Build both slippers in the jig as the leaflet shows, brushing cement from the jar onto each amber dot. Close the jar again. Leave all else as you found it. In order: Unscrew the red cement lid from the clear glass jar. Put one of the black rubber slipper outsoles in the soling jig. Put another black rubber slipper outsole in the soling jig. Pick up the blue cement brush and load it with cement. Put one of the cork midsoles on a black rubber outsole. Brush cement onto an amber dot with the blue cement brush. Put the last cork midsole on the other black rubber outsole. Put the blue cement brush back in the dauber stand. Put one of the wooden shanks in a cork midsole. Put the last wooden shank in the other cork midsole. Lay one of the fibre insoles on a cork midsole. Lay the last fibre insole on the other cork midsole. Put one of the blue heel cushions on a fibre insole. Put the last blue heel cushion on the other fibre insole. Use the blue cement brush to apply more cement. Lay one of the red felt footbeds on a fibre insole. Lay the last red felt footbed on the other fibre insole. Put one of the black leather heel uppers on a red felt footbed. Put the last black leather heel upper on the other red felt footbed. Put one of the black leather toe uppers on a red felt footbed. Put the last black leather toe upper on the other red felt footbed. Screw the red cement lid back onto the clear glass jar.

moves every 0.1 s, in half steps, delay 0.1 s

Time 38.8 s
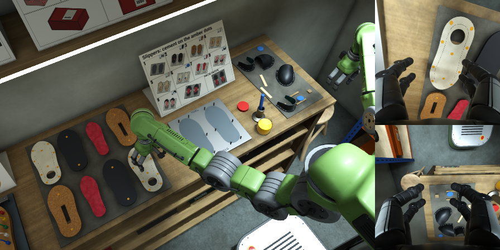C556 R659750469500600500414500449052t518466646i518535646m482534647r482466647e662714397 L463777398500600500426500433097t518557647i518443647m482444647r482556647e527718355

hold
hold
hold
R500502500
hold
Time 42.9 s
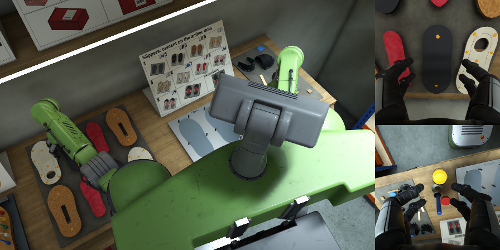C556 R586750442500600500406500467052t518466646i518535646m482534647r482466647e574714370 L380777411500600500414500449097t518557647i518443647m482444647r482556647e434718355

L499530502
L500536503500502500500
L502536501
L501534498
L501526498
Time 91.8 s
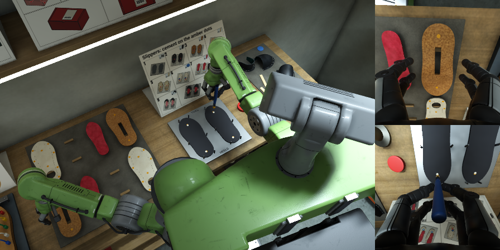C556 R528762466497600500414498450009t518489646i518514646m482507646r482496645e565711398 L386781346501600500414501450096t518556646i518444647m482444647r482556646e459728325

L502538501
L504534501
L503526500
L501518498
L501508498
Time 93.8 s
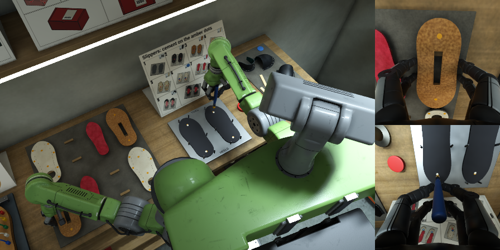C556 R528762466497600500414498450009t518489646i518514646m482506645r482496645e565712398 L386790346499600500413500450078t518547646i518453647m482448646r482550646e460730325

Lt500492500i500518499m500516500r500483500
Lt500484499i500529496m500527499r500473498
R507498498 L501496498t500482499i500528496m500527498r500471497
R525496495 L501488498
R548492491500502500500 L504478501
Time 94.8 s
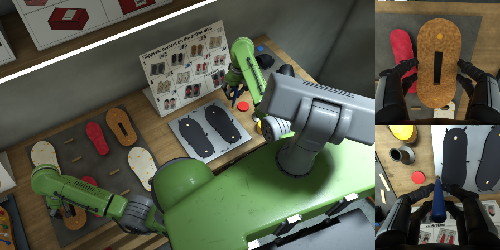C556 R551758462498600501411499455009t518489646i518514646m482506645r482496645e576715392 L394782352499600500413499450073t518546647i518456647m482451647r482548646e465729325

R609484483498508499500 L595482558
R608484482498506499500 L595486558500498497500
R609484480497506497500 L595486558
R609482480498508496500 L595488558
R608482482500508497500 L597490559
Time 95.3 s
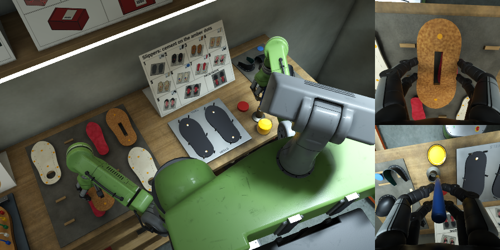C556 R583753457499600501408499461009t518489646i518514646m482506645r482496645e589714384 L421777369499600500414499449073t518546647i518456647m482451647r482548646e483732325

R602484482498508499500 L597492559
R591486483498506499500 L597492559
R573488486500506497500 L595492558
R550490491 L595494558
R526494494 L594494560
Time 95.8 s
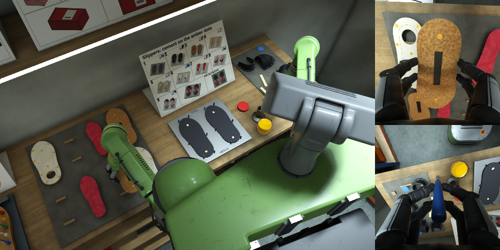C556 R604750454500600501406500466009t518489646i518514646m482506645r482496645e596712381 L446775385499600500414499449073t518546647i518456647m482451647r482548646e491733325

L594496560
L595496558
L595496558
L597496559
L597498559
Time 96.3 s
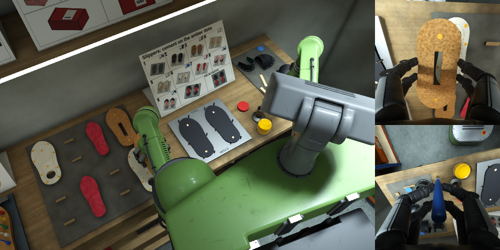C556 R605750454500600501406500466009t518489646i518514646m482506645r482496645e596712381 L471774401499600499414499449073t518546647i518456647m482451647r482548646e494734331

L595498558
L595500558
L595502558
L595504558
L595508558
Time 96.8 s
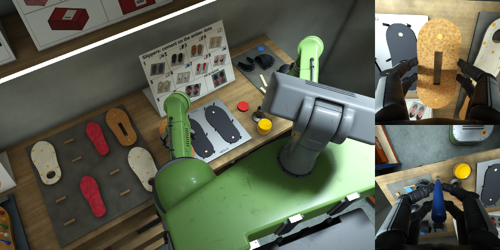C556 R605750454500600501406500466009t518489646i518514646m482506645r482496645e596712381 L496775417499600499414499449073t518546647i518456647m482451647r482548646e498734343

L591514554e528494553
L568522540
L543528524
L519524511
L506516502
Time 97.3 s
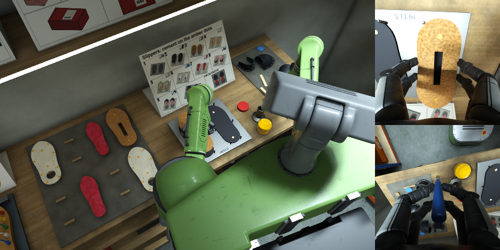C556 R605750454500600501406500466009t518489646i518514646m482506645r482496645e596712381 L512781426499600499414499449073t518546647i518456647m482451647r482548646e503735352

L498510499
L498506496
L497502497
hold
hold
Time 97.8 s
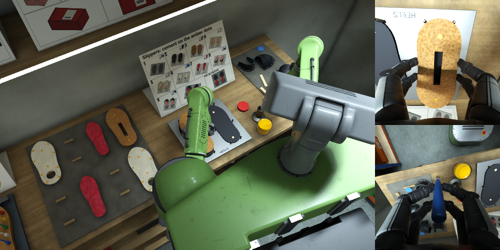C556 R605750454500600500406500466009t518489646i518514646m482506645r482496645e596712381 L511782426500600500414500449073t518546647i518456647m482451647r482548646e503736351

hold
hold
hold
R495496496 L495500496
hold
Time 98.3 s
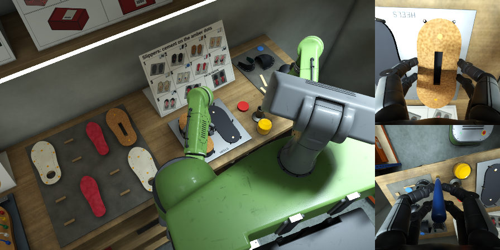C556 R605750454500600501406500466009t518489646i518514646m482506645r482496645e596712381 L511782426500600500414500449073t518546647i518456647m482451647r482548646e503736351

hold
hold
L500500497500498500500
L501504493500494500500
L502506491501494498500
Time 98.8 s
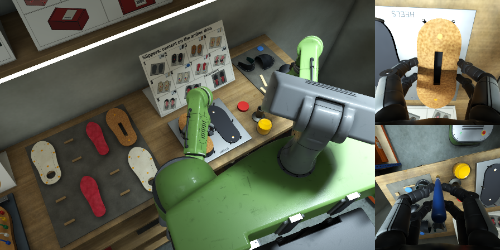C556 R605750454500600500406500466009t518489646i518514646m482506645r482496645e596712381 L511783426500600500415500448073t518546647i518456647m482451647r482548646e503736351

L501508493501496498500
L498508496
L497510497
L498510499
L500510497
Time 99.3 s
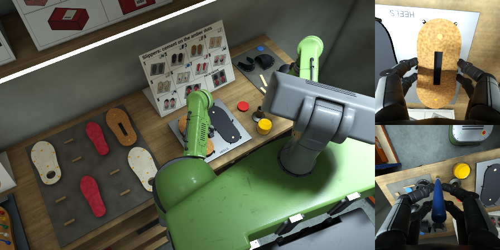C556 R605750454500600500406500466009t518489646i518514646m482506645r482496645e596712381 L511785425500600500416500446073t518545647i518456647m482451647r482548646e503737350

L498512496
L497508497
L497506497
L498506496
L498506496
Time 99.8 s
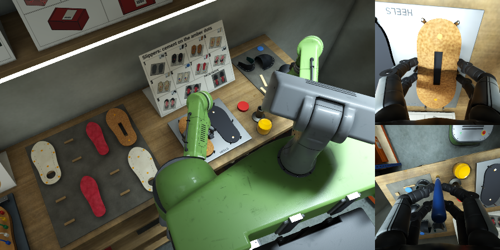C556 R605750454500600500406500466009t518489646i518514646m482506645r482496645e596712381 L511788425500600500416500446073t518545647i518456647m482451647r482548646e503738350

L498504496
L500498497
L497498497
hold
hold
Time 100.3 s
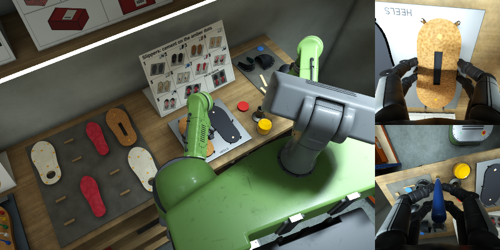C556 R605750454500600500406500466009t518489646i518514646m482506645r482496645e596712381 L511788425500600500416500446073t518545647i518456647m482451647r482548646e503739349

hold
hold
Lt501484498i500526496m500525498r500473497
Lt500493499i500513499m500512500r500487500
Lt499500500i500500501m500500501r500500501
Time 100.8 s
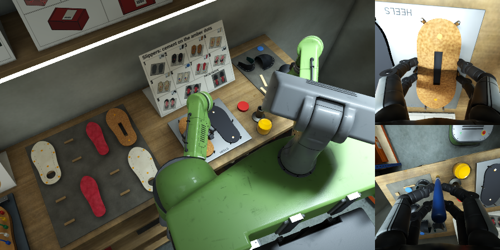C556 R605750454500600500406500466009t518489646i518514646m482506645r482496645e596712381 L511788425500600500416500446073t518545647i518456647m482451647r482548646e503739349

Lt500501500i500499500m500499500r500501500
Lt500502500i500499500m500499500r500502500
Lt500502500i500499500m500499500r500502500
Lt500503500i500498500m500498500r500503500
Lt500509500i500490500m500492500r500508500
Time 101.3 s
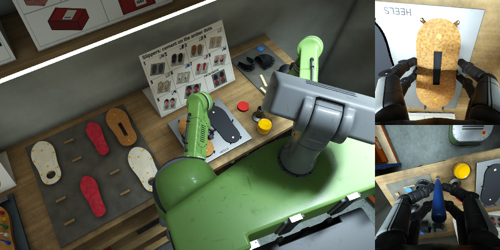C556 R605750454500600500406500466009t518489646i518514646m482506645r482496645e596712381 L511788425500600500416500446080t518548647i518452647m482447647r482551647e503739349

Lr500506500
Lm500496500
Li500498500m500501500
Lt501501500m500503500
hold
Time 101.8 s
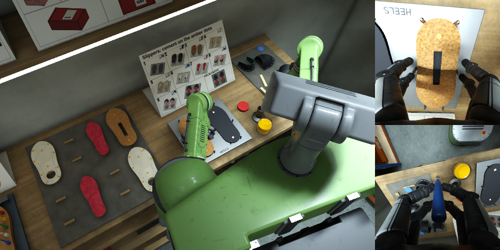C556 R605750454500600501406500466009t518489646i518514646m482506645r482496645e596712381 L511788425500600500416500446097t518556647i518443647m482442647r482556647e503739349

L500494497
L500484497
L497470497
L496458499
L475454502
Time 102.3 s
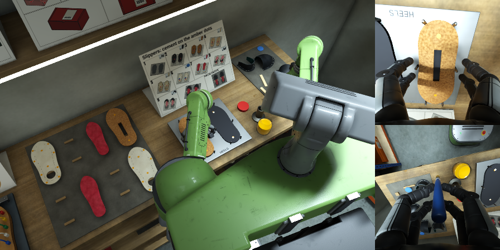C556 R605750454500600500406500466009t518489646i518514646m482506645r482496645e596712381 L511783425500600501416500446097t519557647i518444647m482443647r482556647e503737350

L441454507
L413460512
L396466516500502500500
L391476517
L389478518499502502500
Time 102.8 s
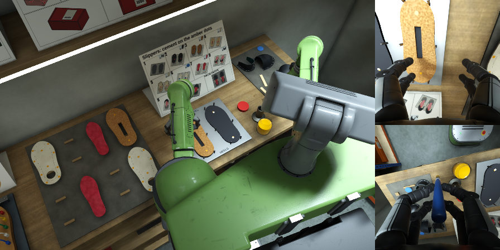C556 R605750454500600501406500466009t518489646i518514646m482506645r482496645e596712381 L489773429501600500415501447097t519557647i518444647m482443647r482556647e495731355

L391482517
L391484517
L389488515502502501500
L389490515
L388494517
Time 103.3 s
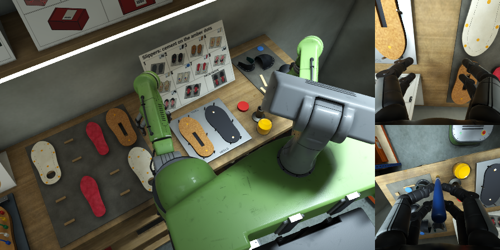C556 R605750454500600501406500466009t518489646i518514646m482506645r482496645e596712381 L460770434501600500414501448097t519557647i518444647m482443647r482556647e483725363

L389496518
L389502518502502501500
L391508517
L410518512
L444528507
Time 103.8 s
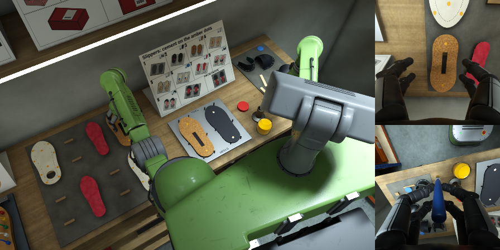C556 R605750454500600501406500466009t518489646i518514646m482506645r482496645e596712381 L432772439501600499414501449097t519557647i518444647m482443647r482556647e468716371

L476530503
L494522500
L501512498
L503508497
hold
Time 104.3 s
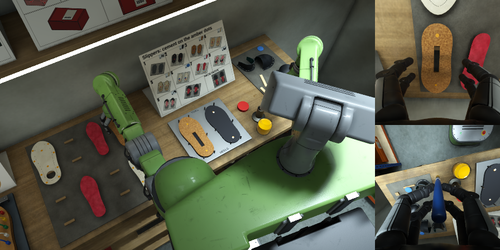C556 R605750454500600501406500466009t518489646i518514646m482506645r482496645e596712381 L428777439500600500414500449097t519557647i518444647m482443647r482556647e466717372

hold
hold
hold
hold
L503498497
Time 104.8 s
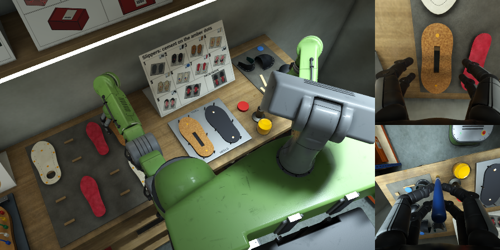C556 R605750454500600501406500466009t518489646i518514646m482506645r482496645e596712381 L428778439500600500414500449097t519557647i518444647m482443647r482556647e466717372

L504498498
hold
hold
L500500497
L500508497
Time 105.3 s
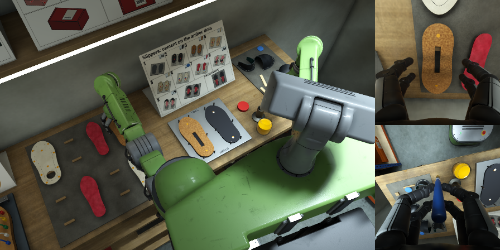C556 R605750454500600501406500466009t518489646i518514646m482506645r482496645e596712381 L429778440500600500414500449097t519557647i518444647m482443647r482556647e466717372

L501516498
L503528500499502502500
L504534501
L503536500
L501532498
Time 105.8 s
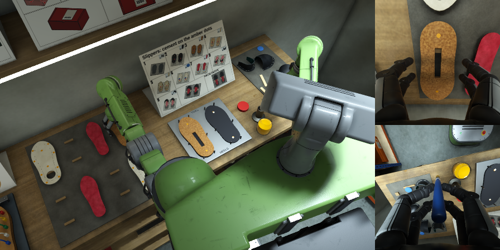C556 R605750454500600501406500466009t518489646i518514646m482506645r482496645e596712381 L429785440500600499413499450097t519557647i518444647m482443647r482556647e466718373

L500528497
L500518497
L500508497
hold
hold
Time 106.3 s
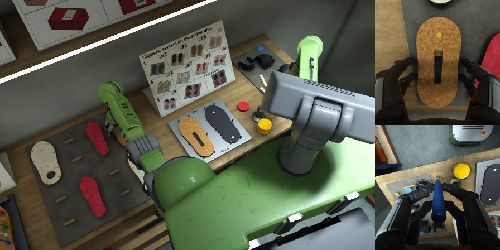C556 R605750454500600501406500466009t518489646i518514646m482506645r482496645e596712381 L429790440500600499413500450097t519557647i518444647m482443647r482556647e466719373

hold
Lt500495500i500503500m500504500r500496500
hold
Lm500504500r500496500
Lt500498500i500503500m500504500r500496500
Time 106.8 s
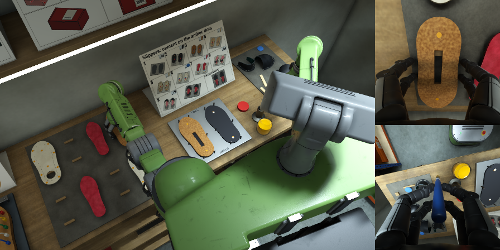C556 R605750454500600501406500466009t518489646i518514646m482506645r482496645e596712381 L429790440500600499413500450090t519552647i518446647m482447647r482553647e466719373

Li500504500m500504500r500496500
Lt500498500m500504500r500495500
Lt500497500i500504500m500504500r500495500
Lt500497500i500504500m500499500r500501500
Lt500497500r500501500
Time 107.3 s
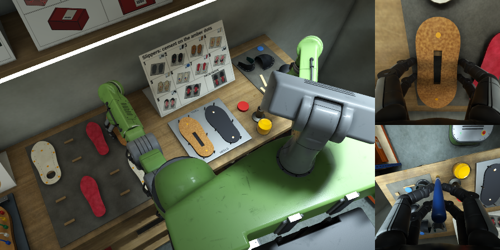C556 R605750454500600501406500466009t518489646i518514646m482506645r482496645e596712381 L429790440500600499413500450083t519550647i518450647m482449647r482550647e466719373

Lt500497500i500504500
Li500504500
Lt500498500
Lt500502500i500500499
Lt500495500i500510499m500510500r500489500
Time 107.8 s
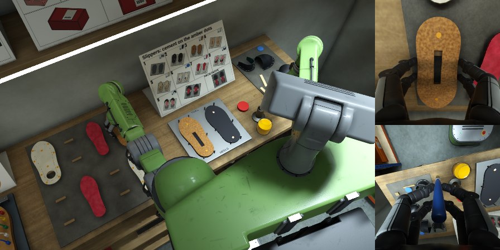C556 R605750454500600501406500466009t518489646i518514646m482506645r482496645e596712381 L429790440500600499413500450078t519547647i518453647m482448647r482551647e466719373

Lt500487499i500520498m500521499r500478499
Lt500482498i500527496m500528497r500471497
L503494497
L503484497i500526496
L510472495
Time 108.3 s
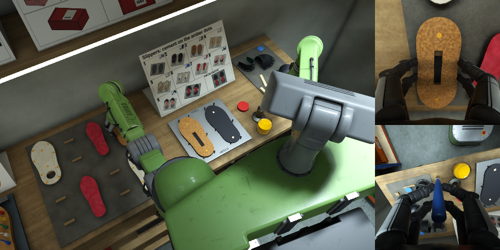C556 R605750454500600501406500466009t518489646i518514646m482506645r482496645e596712381 L429789440500600499413500450073t519545647i518456646m482452647r482549647e467719373

L522462493
L549460486
L581464480
L602470477
L610476479
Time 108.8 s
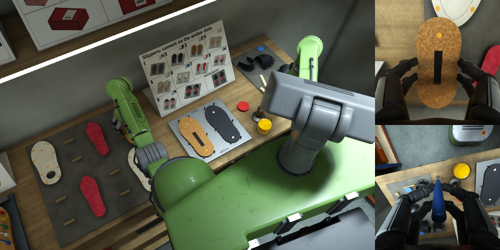C556 R605750454500600500406500466009t518489646i518514646m482506645r482496645e596712381 L444780437499600500413499450073t519545647i518456646m482452647r482549647e476726366

L612482483
L611486487
L610486489
Re500502503 L613488492e546500487
L613490494500500497500
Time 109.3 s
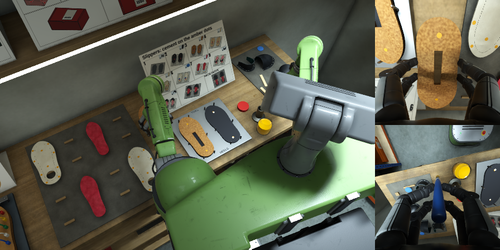C556 R605750454500600500406500466009t518489646i518514646m482506645r482496645e596712381 L474776434499600500413499450073t519545647i518456646m482452647r482549647e489730360

Ri499476488 L613490497
L611492500
L610494505
L611496509
Ri499476488 L610496510
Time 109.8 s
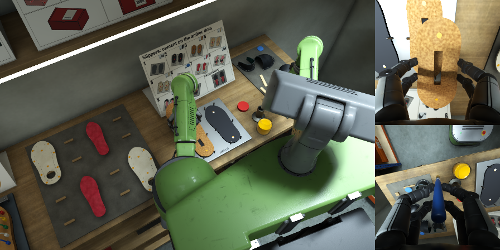C556 R605750454500600501406500466009t518489646i518514646m482506645r482496645e596712381 L503774435499600500413499450073t519545647i518456646m482452647r482549647e501730360

Ri499476488 L610496513
Ri499476488 L610500516
Ri499476488 L608504519
Ri499476488 L605510522
Ri499476488 L587518519
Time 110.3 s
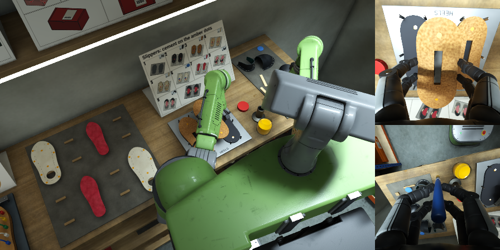C556 R605750454500600501406500466009t518489646i518514646m482506645r482496645e596712381 L530775440499600499413499450073t519545647i518456646m482452647r482549647e511728366

Ri499476488 L559526514
Ri499476489 L529528506
Ri499476489 L507522501
Ri499476488 L498514496
Ri499476488 L497506497
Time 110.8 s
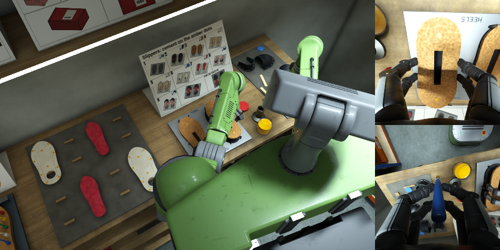C556 R605750454500600501406500466009t518489646i518514646m482506645r482496645e596712381 L541781443500600500413500450073t519545647i518456646m482452647r482549647e517726370

Ri499476488
Ri499476489 L498500499
Ri499476489
Ri499476488
Ri499476488
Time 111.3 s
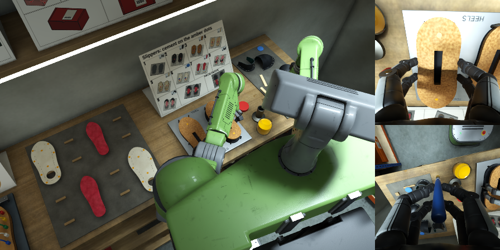C556 R605750454500600500406500466009t518489646i518514646m482506645r482496645e596712381 L541782443500600500413500450073t519545647i518456646m482452647r482549647e517727370

Ri499476488
Ri499476489
Ri499476489
Ri499476489
Ri499476488 L497498497
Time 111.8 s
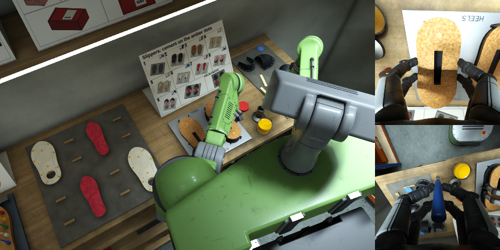C556 R605750454500600500406500466009t518489646i518514646m482506645r482496645e596712381 L541782443500600500413500450073t519545647i518456646m482452647r482549647e517727370

Ri499476488
Ri499476488
Ri499476489
Ri499476489
Ri499476489 L498500496
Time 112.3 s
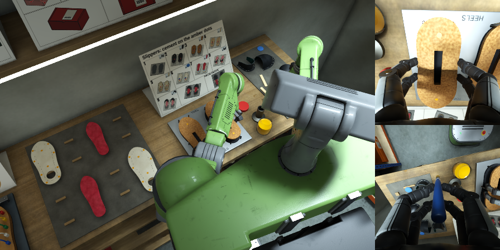C556 R605750454500600500406500466009t518489646i518514646m482506645r482496645e596712381 L541782443500600500413500450073t519545647i518456646m482452647r482549647e517727370

Ri499476488 L498504496502496501500
Ri499476488 L498508499
Ri499476488 L500510497
Ri499476489 L500508497
Ri499476489 L500508497
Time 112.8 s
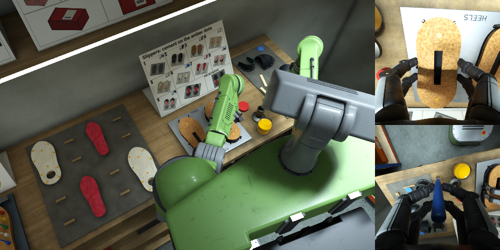C556 R605750454500600500406500466009t518489646i518514646m482506645r482496645e596712381 L541784443500600500414500448073t519545647i518456646m482452647r482549647e517727369

Ri499476489 L498508499
Ri499476488 L498510496
Ri499476488 L497510497
Ri499476489 L497508497
Ri499476489 L497504497
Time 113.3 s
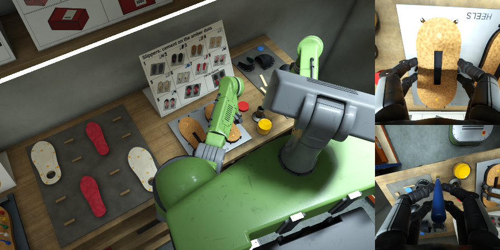C556 R605750454500600500406500466009t518489646i518514646m482506645r482496645e596712381 L541787443500600500414500448073t519545646i518456646m482451647r482549647e517728369

Ri499476489 L498504496
Ri499476488 L498504496
Ri499476488 L500504497
Ri499476489 L500504497
Ri499476489 L498504496
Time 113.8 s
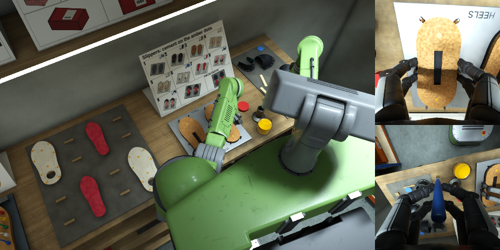C556 R605750454500600501406500466009t518489646i518514646m482506645r482496645e596712381 L541788443500600500414500449073t519545646i518456646m482452647r482549647e517728369

Ri499476489 L498506496
Ri499476488 L498508496
Ri499476488 L498498499
Ri499476489
Ri499476489
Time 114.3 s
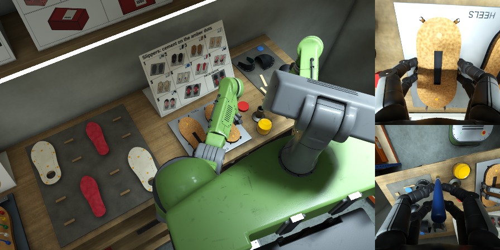C556 R605750454500600501406500466009t518489646i518514646m482506645r482496645e596712381 L541788443500600500414500449073t519545646i518456646m482452647r482549647e517728369

Ri499476489 L498498496
Ri499476488
Ri499476488
Ri499476489 Lt500488499i500519498m500520499r500479499
Ri499476489 Lt500496500i500507500m500507500r500493500
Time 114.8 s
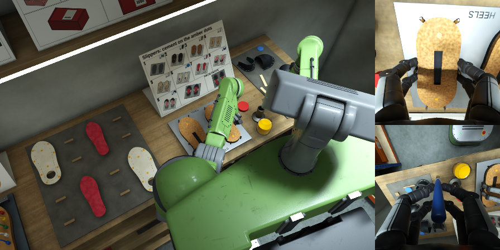C556 R605750454500600500406500466009t518489646i518514646m482506645r482496645e596712381 L541788443500600500414500448073t519545646i518456646m482452647r482549647e517728369

Ri499476489 Lt500501500i500499500m500499500r500501500
Ri499476488 Lt500501500i500499500m500499500r500501500
Ri498476488 Lt500502500i500498500m500498500r500502500
Ri498476489 Lt500502500i500498500m500498500r500502500
Ri498476489 Lt500507500i500493500m500495500r500505500
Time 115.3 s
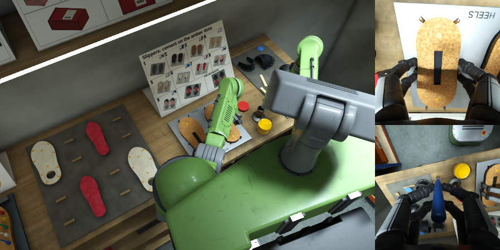C556 R605750454500600500406500466009t518489646i518514646m482506645r482496645e596712381 L541788443500600500414500448079t519548647i518453646m482449647r482551647e517728369

Ri498476489 Lt500508500i500491500m500493500r500507500
Ri498476489 Lm500495500r500504500
Ri498476489 Lm500499500r500501500
Ri498476488
Ri498476488
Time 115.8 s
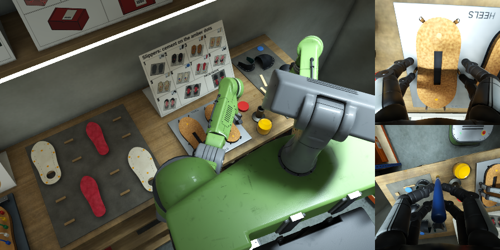C556 R605750454500600500406500466009t518489646i518514646m482506645r482496645e596712381 L541788443500600500414500448095t519556647i518444646m482443647r482557647e517728369

R496498499i498476489
R479494506500496500500i498476489 L498490499
R458490512500492500500i498476489 L497480497
R431484507502488501500i498476489 L497468497
R414482492503484503500i498476489 L492460493
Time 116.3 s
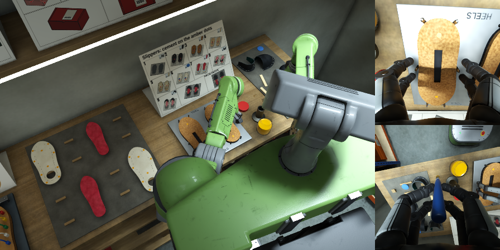C556 R599749456500600500407500463009t518489646i518514646m482506645r482496645e595711382 L541786443500600500414500448096t519556647i518444646m482444647r482556647e517728369

R418486461503480503500i498476489e476504469 L470454480e499496502
R434494435502480501500i498476488 L443456465500502500500
R459508441500486503500i498476488 L423458455500504500500
R480518462i498476489 L415464448500504500500
R494522482499498502500i498476489 L411470450497504500500
